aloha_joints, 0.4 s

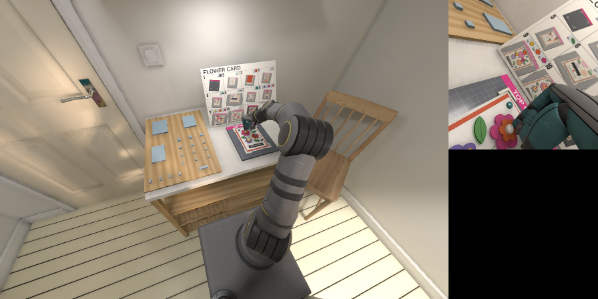R joints 45 28 21 94 33 33 -68, 548 -159 36, 5 1 -100, 96 27 5, 0, tips 18 37 68, 14 40 105, 5 36 62. Torso joints 430. Base. Head -18 50. Camera 13 135 578, 61 -20 -77, -31 -95 0
[0.778, 0.492, 0.361, 1.648, 0.570, 0.583, -1.189, 0.00, 0.018, 0.037, 0.068, 0.014, 0.040, 0.105, 0.005, 0.036, 0.062, 0.430, 0.000, 0.000, 0.000, -0.313, 0.873]

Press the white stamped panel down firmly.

[0.786, 0.500, 0.360, 1.637, 0.569, 0.592, -1.197, 0.00, 0.018, 0.038, 0.068, 0.014, 0.041, 0.105, 0.005, 0.036, 0.062, 0.430, 0.000, 0.000, 0.000, -0.311, 0.873]
